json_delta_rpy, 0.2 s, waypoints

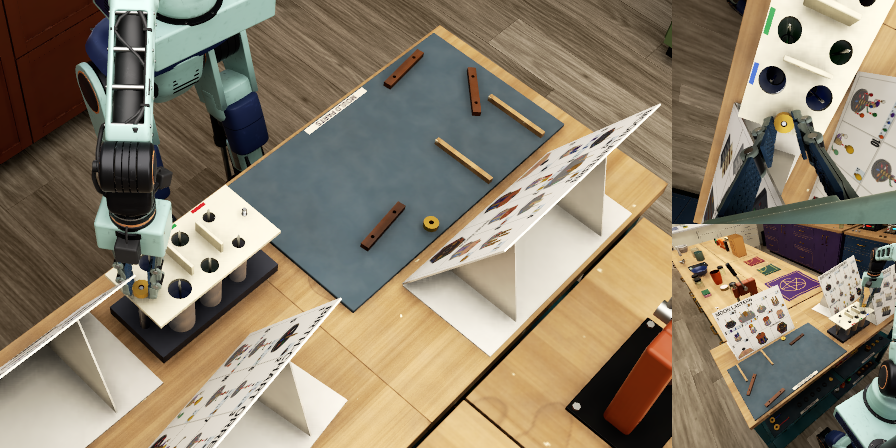R 501 -389 143, 0 0 -100, 71 70 0, 25. Base. Camera 1296 -801 1539, -41 42 -81, 62 78 9

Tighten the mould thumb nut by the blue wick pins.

{"arm": {"position": {"x": -0.3, "y": -0.2, "z": 0.1}, "rotation": {"roll": 0.0, "pitch": 0.0, "yaw": -5.5}, "grip": 0.15}, "base": {"forward": -0.1, "left": -0.1, "turn_left": 0.0}}
